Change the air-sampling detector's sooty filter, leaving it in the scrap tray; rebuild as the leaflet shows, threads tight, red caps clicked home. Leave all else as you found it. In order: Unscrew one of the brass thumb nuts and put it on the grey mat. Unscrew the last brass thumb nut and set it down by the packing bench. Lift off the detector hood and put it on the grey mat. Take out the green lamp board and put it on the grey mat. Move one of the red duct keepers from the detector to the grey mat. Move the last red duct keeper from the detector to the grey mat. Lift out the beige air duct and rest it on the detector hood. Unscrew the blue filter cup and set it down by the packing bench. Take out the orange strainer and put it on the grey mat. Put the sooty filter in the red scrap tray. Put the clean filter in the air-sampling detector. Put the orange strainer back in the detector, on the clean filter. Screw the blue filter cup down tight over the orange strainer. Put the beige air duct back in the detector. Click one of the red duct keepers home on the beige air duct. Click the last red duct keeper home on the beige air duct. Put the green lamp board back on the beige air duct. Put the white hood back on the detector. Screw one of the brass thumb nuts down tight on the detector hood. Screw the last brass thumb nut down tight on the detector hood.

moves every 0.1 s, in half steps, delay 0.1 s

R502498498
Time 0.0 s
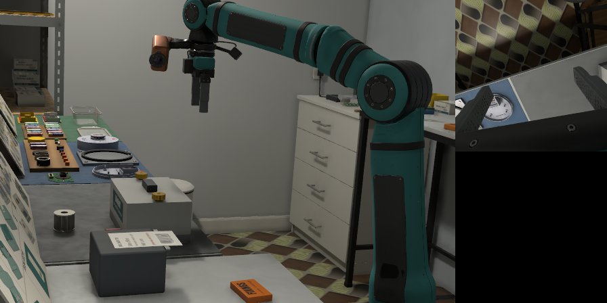C510 R487553685500600500520500402110

E491505
E469516
E437534
E403552
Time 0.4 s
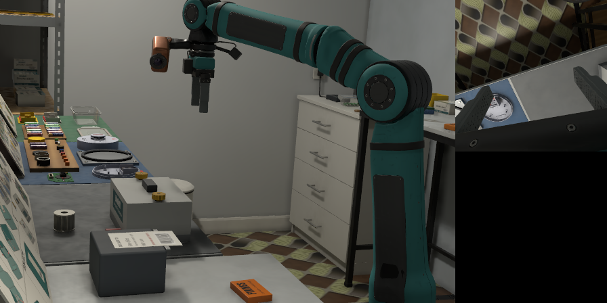C510 R487554685500600500520500402110

E374567
E356576
E351579
E360575
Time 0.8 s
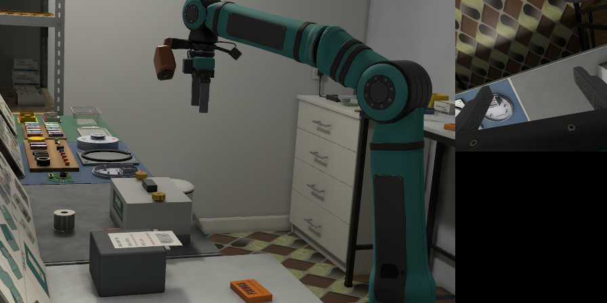C510 R487554685500600500520500402110

E381564
E413547
E449527
hold
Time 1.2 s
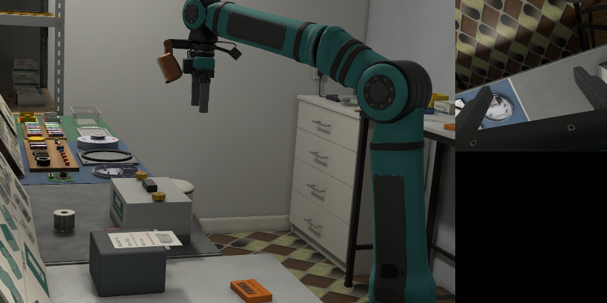C510 R487554685500600500520500402110

hold
hold
hold
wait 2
R499498485500516500460
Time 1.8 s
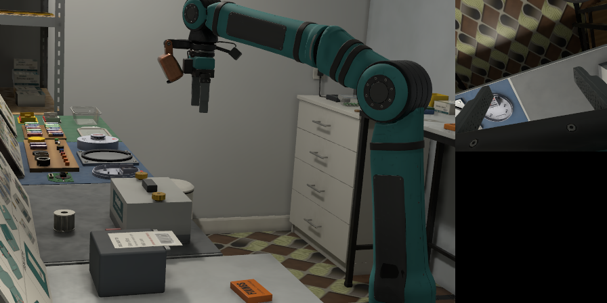C510 R487554685500600500520500402110

R494498470500534500460
R485500448500564500460
R479500431500588500460
R473502417500608500466
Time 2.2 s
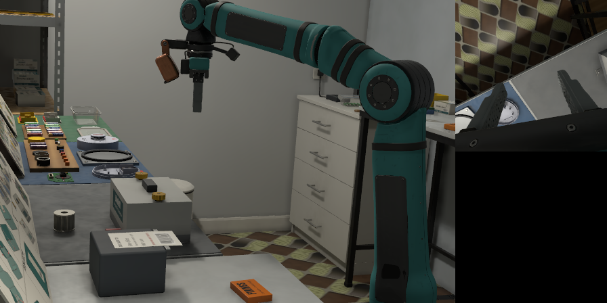C510 R485554678501600500491500400049

R471502408502616502500
R469502405500620502500
R468504405501622502500
R470502405500622500500
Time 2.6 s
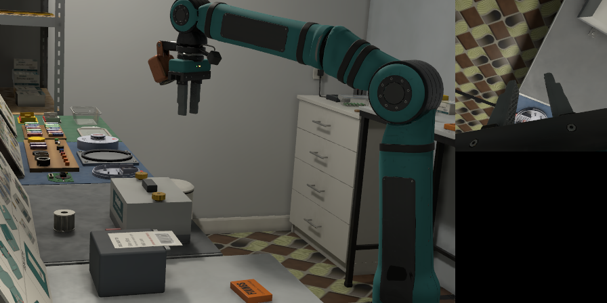C510 R479555663500600500431500428036

R469504405500624500500
R471504404500622500500
R469504405499622502500
R469502404499622502500
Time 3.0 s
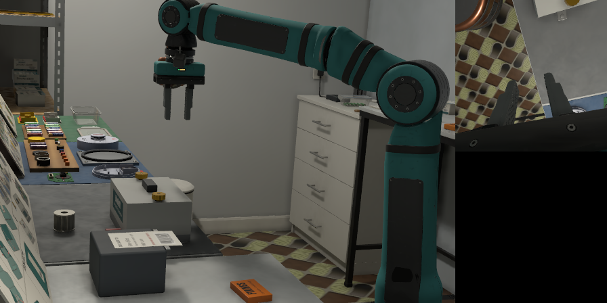C510 R474556648500600501401500489036

R470502404500622502500
R470502408498620500500
R472504412498614500500
R475502424498600501500
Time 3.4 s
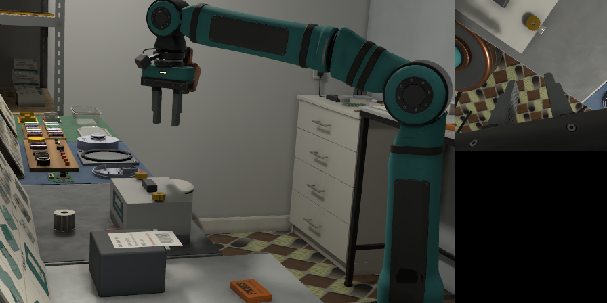C510 R469557633500600500416500555036

R479502435500584500500
R485500449500564500500
R488500462500546500500
R493500475499530502500
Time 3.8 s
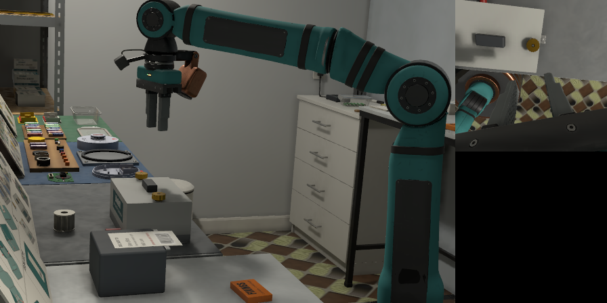C510 R465557624500600501446500584036

R498498484499520502500
R501498491
hold
hold
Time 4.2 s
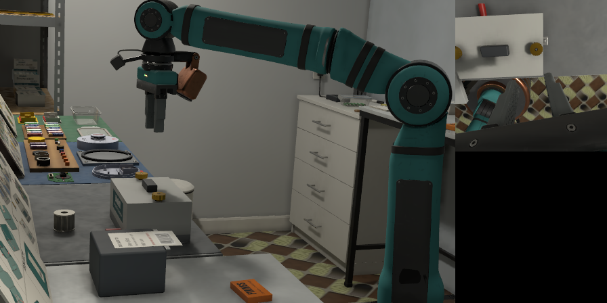C510 R465558622500600500453500588036

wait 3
R504496497
hold
hold
R504496497
R505496496 B500499500
R506496494 B500498500
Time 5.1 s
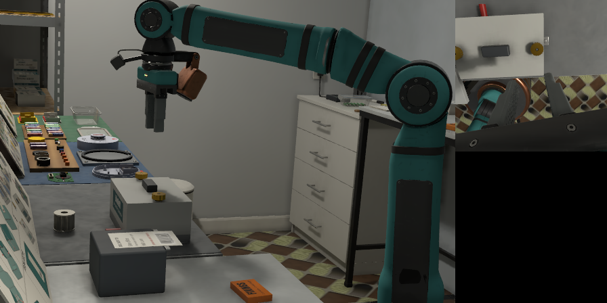C510 R465557621500600500453500588036

R505498491 B500496500
R507498488 B501495500
R507498486 B501493500
R508498481 B501492500
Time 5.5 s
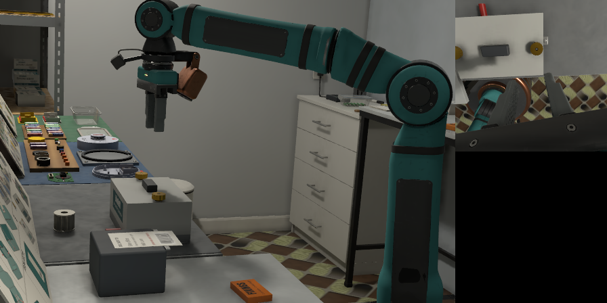C510 R465557622500600500453500588036

R509498480 B501491500
R510496476 B501491500
R510496473 B501490500
R511496470 B501488500
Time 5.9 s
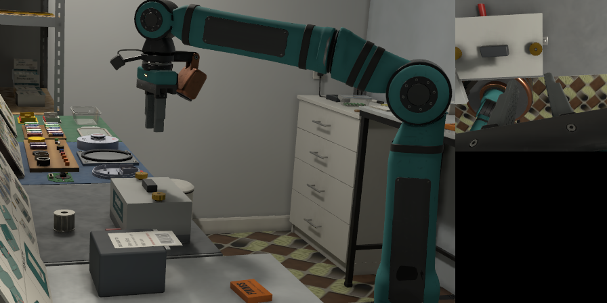C510 R465557622500600500453500588036

R511498470 B501487500
R512498468 B502486500
R514498465 B502486500
R513498462 B502485500
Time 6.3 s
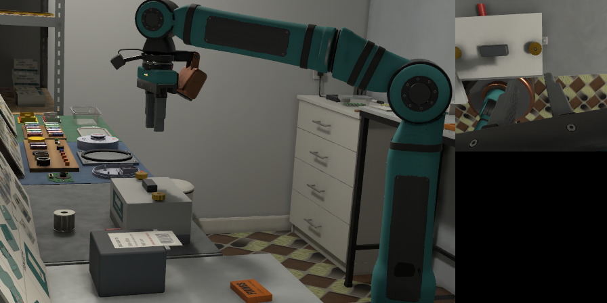C510 R465557622500600500453500588036

R515498463 B501484500
R516496461 B502483500
R514496460 B502483500
R515498458 B502483500
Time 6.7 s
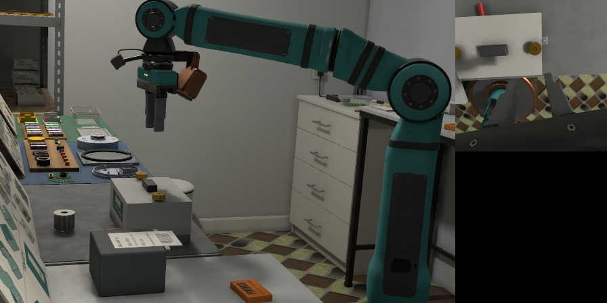C510 R465557623500600500453500588036

R516498457 B501483500
R516498457 B502482500
R516498457 B502482500
R514498457 B502482500
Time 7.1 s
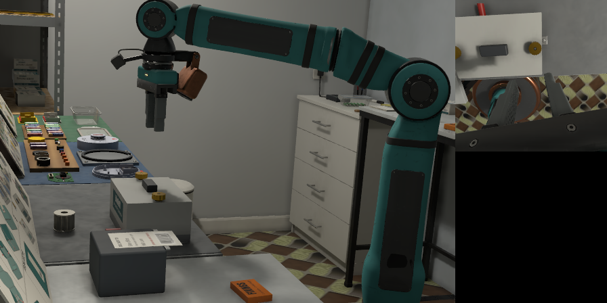C510 R465557623500600500453500588036

R516498457 B502482500
R516496457 B502482500
R515498458 B502483500
R514498460 B502484500
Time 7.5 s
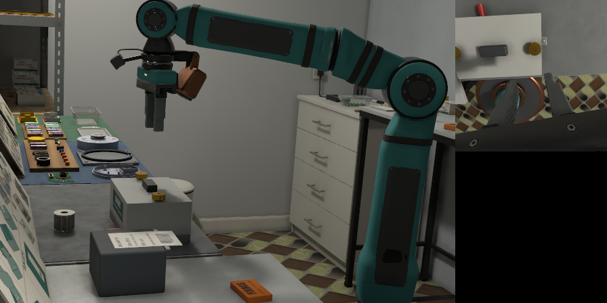C510 R464557623500600500453500588036

R514498460 B501484500
R515498463 B501484500
R515498463 B502485500
R514498465 B502486500
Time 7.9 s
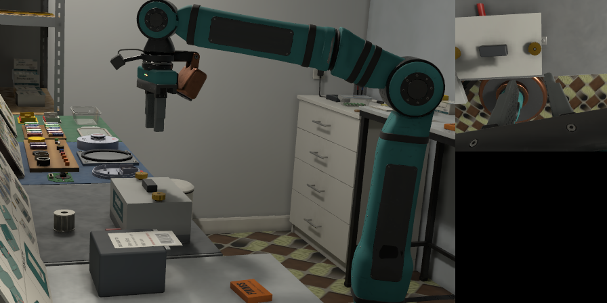C510 R465557623500600500453500588036

R512498465 B501486500
R512496468 B501487500
R512496473 B501488500
R510498473 B501489500
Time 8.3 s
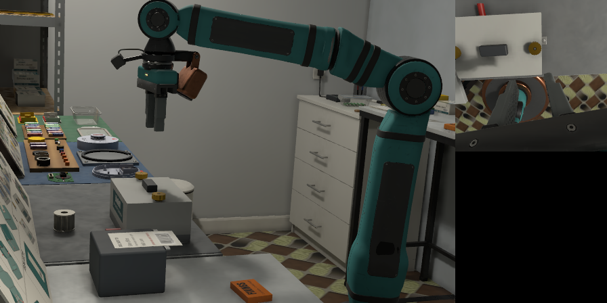C510 R465557622500600500453500588036

R510498476 B501490500
R509498480 B501492500
R508498481 B501493500
R507498483 B501494500
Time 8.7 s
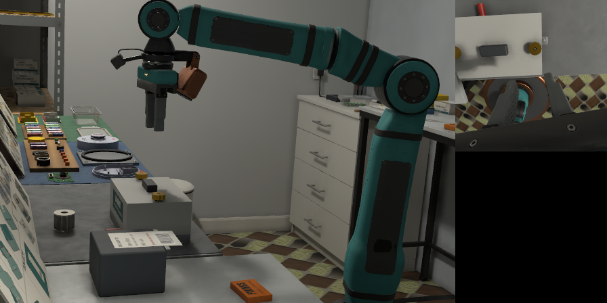C510 R465557622500600500453500588036

R507498488 B501495500
R506498489 B500496500
hold
R505498496
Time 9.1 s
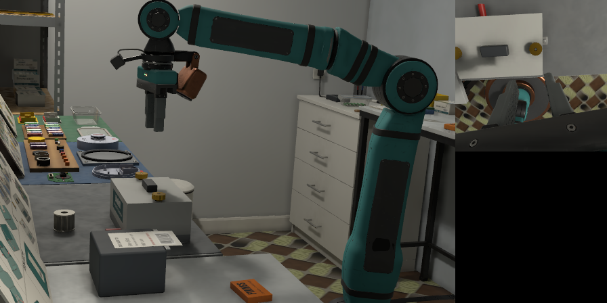C510 R465557622500600500453500588036

hold
hold
hold
R497514501500506500500
R490534502500512500500
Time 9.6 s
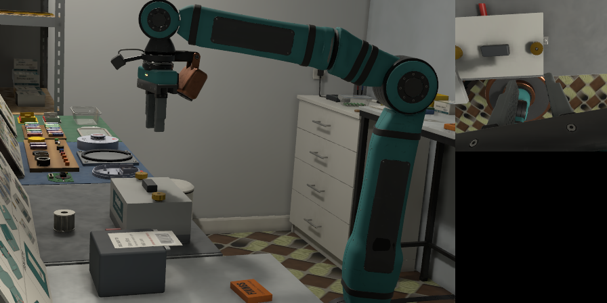C510 R465557622500600500453500588036

R482560504500522500500
R475578505500528500500
R474584508500530500500
R476580505500526500500
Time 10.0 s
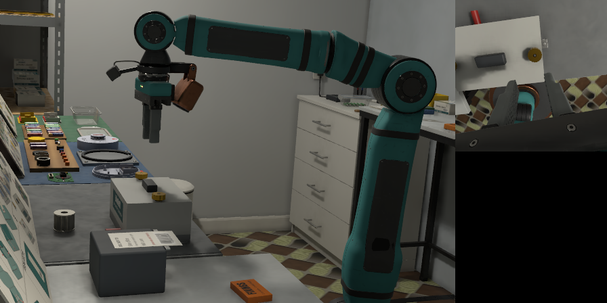C510 R462567622500600500464500593036

R483572505500518500500
R491564501499512502500
R498552501
R502540501
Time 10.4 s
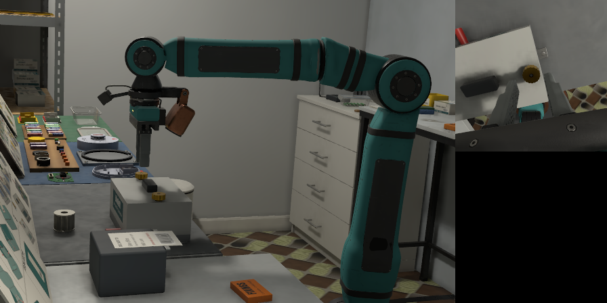C510 R459580623500600500474500597036

R502526501
R502518501
hold
hold
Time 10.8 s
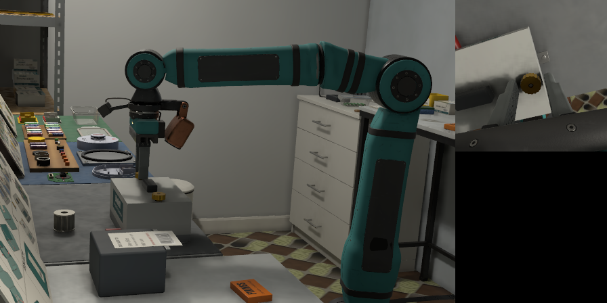C510 R459585623500600500475500597036

R502500499
hold
hold
R502498501500454500464
R502498501500408500500
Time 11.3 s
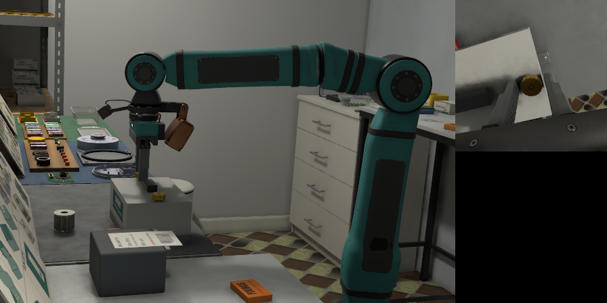C510 R459585623500600500471500596030

R502498501500370500500
R502498501500356500500
R503498500500354500500
R503498500500354500500
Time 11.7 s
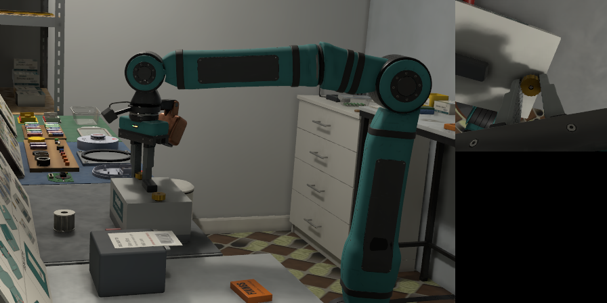C510 R459585623500600500413500549024

R503498501502354499500
R502498499502354499500
R502498500502354500500
R502498500500354500500
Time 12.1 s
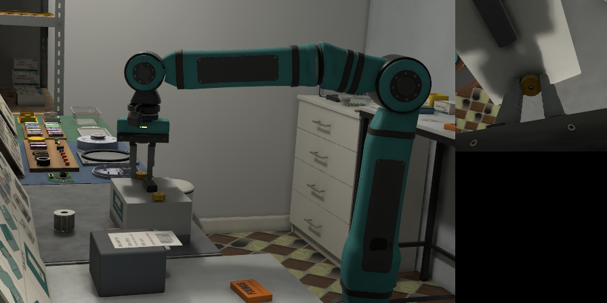C510 R459585623500600500405500468024

R502498501500352500500
R503498499500352500500
R503498500500354500500
R503498500500354500500
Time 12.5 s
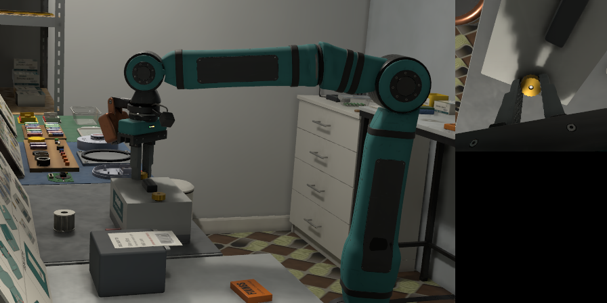C510 R459585623500600500461500408024

R503498501500354500500
R502498500500354500500
R502498500500354500500
R502498500500354500500
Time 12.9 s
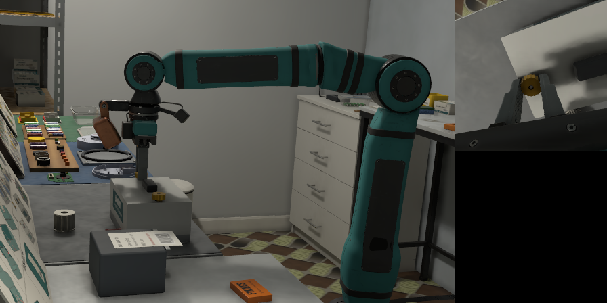C510 R459585623500600500541500409024

R503498499500352500500
R503498500500352500500
R503498500500354500500
R503498501500354500500
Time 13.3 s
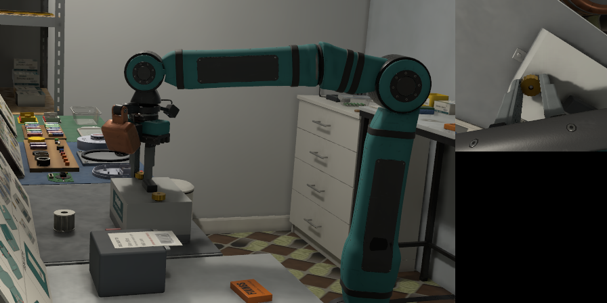C510 R459585623500600500595500470024

R503498501500354500500
R502498500500354500500
R502498500500354500500
R502498501500354500500
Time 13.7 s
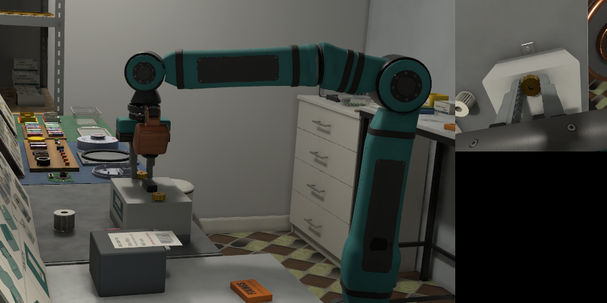C510 R459585623500600500586500550024

R502498501500354500500
R503498500500360500500
R503498500500400500500
R503498501500444500500
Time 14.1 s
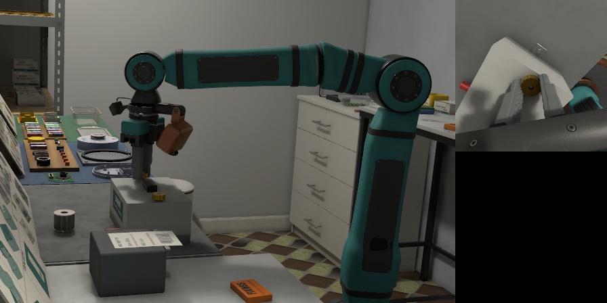C510 R459585623500600500526500596024

hold
hold
hold
hold
R502498500500546500510
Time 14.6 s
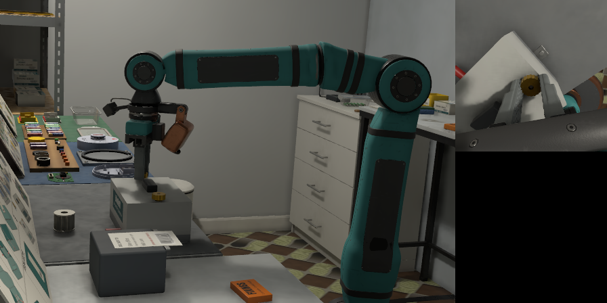C510 R459585623500600500518500598024

R502498500500594500509
R502498500500630500500
R502498499500642500500
R503498501500646500500
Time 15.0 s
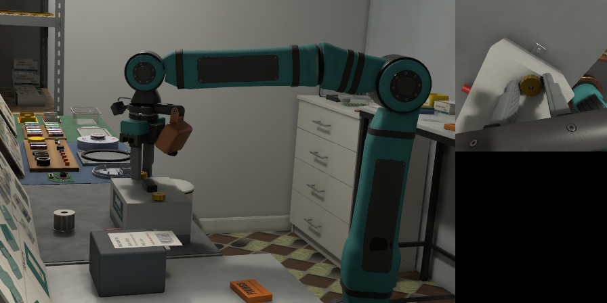C510 R459585623500600500563500578033

R503498500500646500500
R502498501499646502500
R502498501499646502500
R502496500500648502500
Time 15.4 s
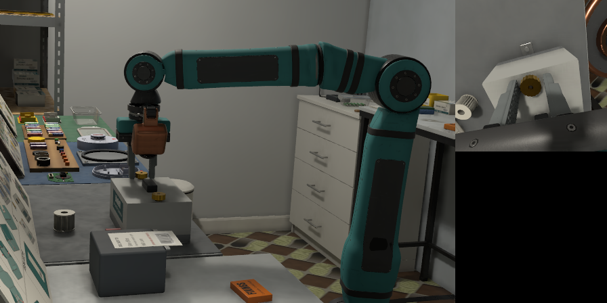C510 R459585623500600500600500506033

R502496500500648500500
R502498499500646500500
R502498499500646500500
R503498500498646501500
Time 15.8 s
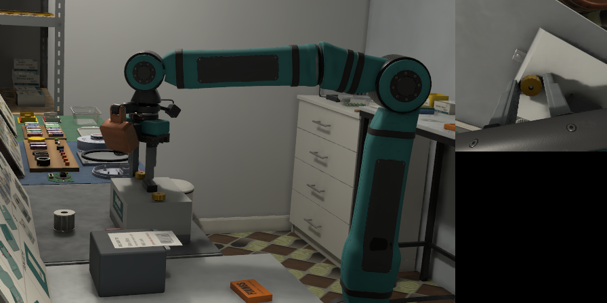C510 R459585623500600500571500430033

R503498500499646502500
R503498499500646500500
R502498499500646500500
R502498500500646500500
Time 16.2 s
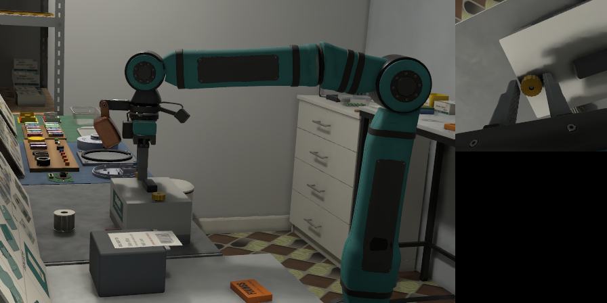C510 R459585623500600499496499400033

R502498500500646500500
R503498501500646500500
R502498499500646500500
R501498499501646499500
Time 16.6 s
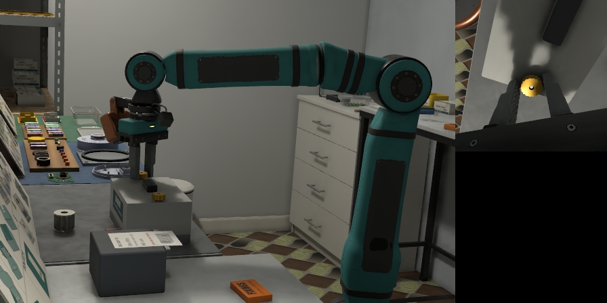C510 R459585623500600499423499436033

R503498499500646500500
R502498501500646500500
R502498500500646500500
R502498500500646500500
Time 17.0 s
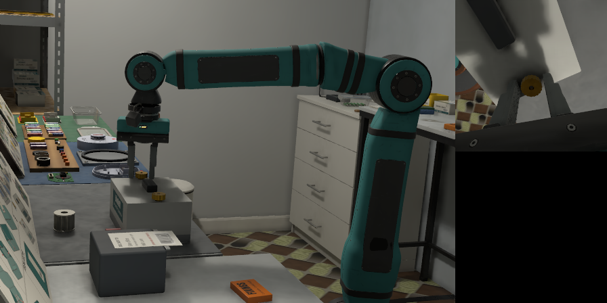C510 R459585623499600500401499514033

R502498500500648498500
R502498499500648500500
R503498500500640500500
R502498501500600500500
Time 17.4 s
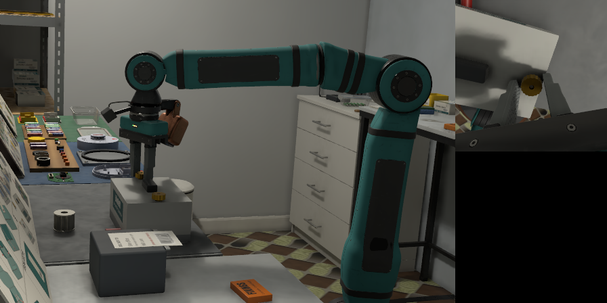C510 R459585623500600500444500583033

hold
hold
hold
hold
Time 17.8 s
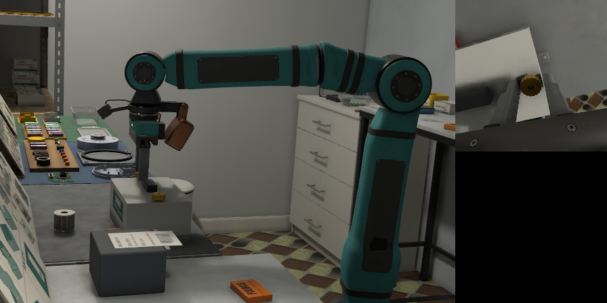C510 R459585623500600500475500597033

R502498499500500500500
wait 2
R502496501500454500487
R502496501500408500500
R502496501500370500500
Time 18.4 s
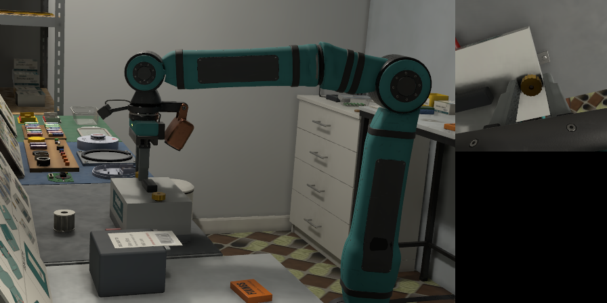C510 R459585623500600500464500593026

R503498499500358500500
R503498500500354500500
R502498499500354500493
R502498499500352500500
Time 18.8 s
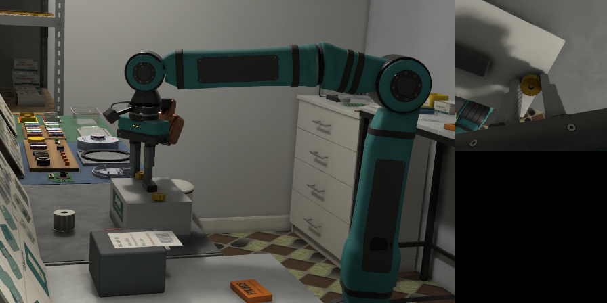C510 R459585623500600500408500540026

R502498499500354500500
R502498500500354500500
R502498498500354500500
R503498499500354500500
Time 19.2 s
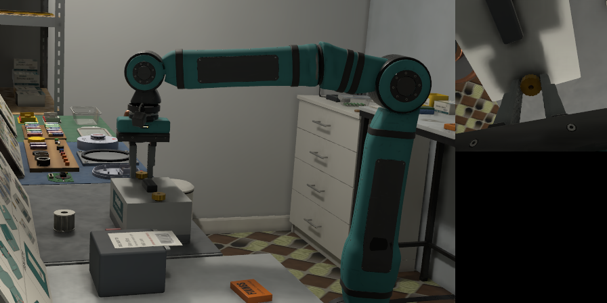C510 R458585623500600500409500458026

R503498499500352500500
R504496498500352500500
R504496499500354500500
R504496498500354500500
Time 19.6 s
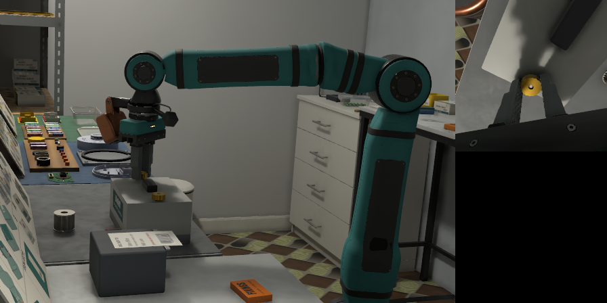C510 R458585623500600500470500404026

R504498499500354500500
R504498500500354500500
R504496501500354500500
R504496500501354498500
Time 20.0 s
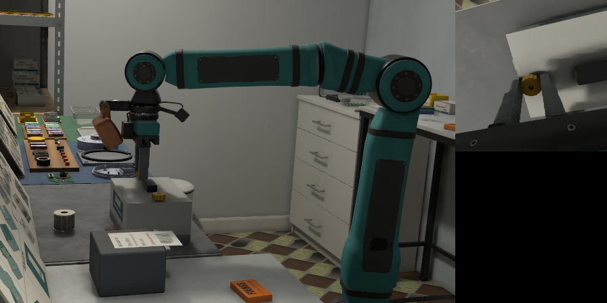C510 R458585623499600500551500414026

R503496500501354498500
R503496500501354499504
R503496501500352500500
R503496501500352500500
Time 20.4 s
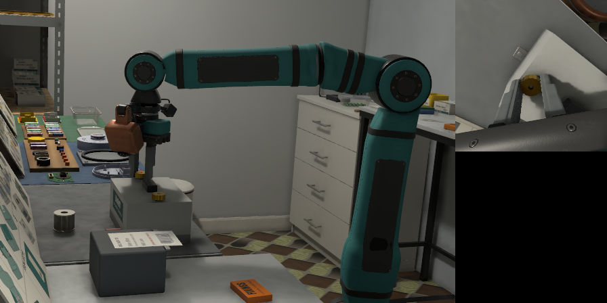C510 R459585623500600500598500480026

R502496500500354500500
R502496500500354500500
R502496501502354501500
R503496499502354501500
